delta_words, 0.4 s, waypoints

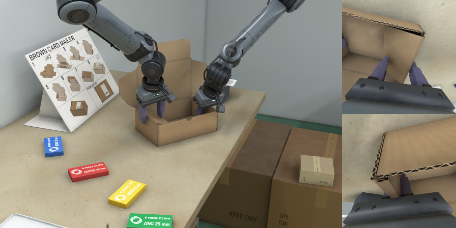R 117 693 1562, -24 89 39, -86 0 -52, 13. L -59 643 1441, -5 96 28, -85 11 -51, 57. Base. Camera 1517, 0 40 92, 100 -1 0

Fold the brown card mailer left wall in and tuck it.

R left 1 down 2 near 2 tipaway 1 tipleft 1 close 9 L left 7 down 22 away 6 tipaway 7 ccw 1 tipleft 11 close 8 B500500500
